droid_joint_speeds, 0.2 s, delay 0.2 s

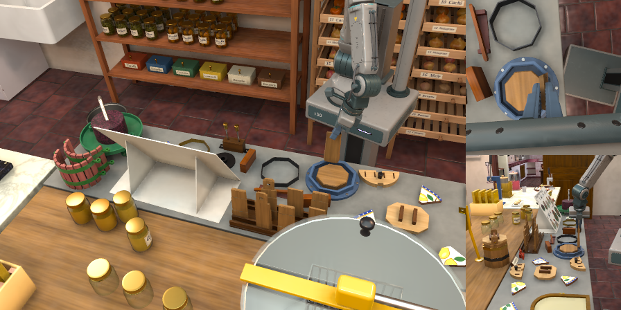R joints -2 9 32 135 -34 48 131, 366 102 166, 12 -33 -94, -95 -32 -1, 6. Torso joints 571. Base. Camera 1406 584 1127, -54 -50 -68, -62 78 -8

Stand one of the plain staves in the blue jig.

[-0.01, 0.00, 0.00, 0.01, -0.02, -0.01, 0.03, 1.00, 0.000, 0.000, 0.000, 0.00]
